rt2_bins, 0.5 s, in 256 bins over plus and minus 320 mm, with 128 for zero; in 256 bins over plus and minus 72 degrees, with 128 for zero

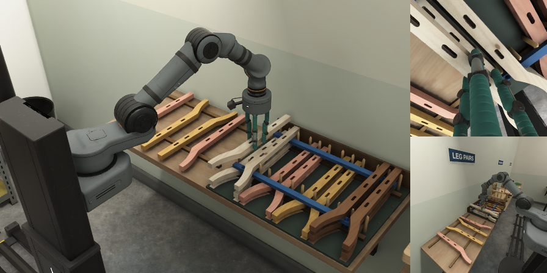R 626 -178 116, -1 -1 -100, 0 -100 1, 44. Base. Camera -530 -1069 1159, 58 58 -57, 68 -73 -5

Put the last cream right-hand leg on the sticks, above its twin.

0 129 128 120 129 128 128 190 128 128 128
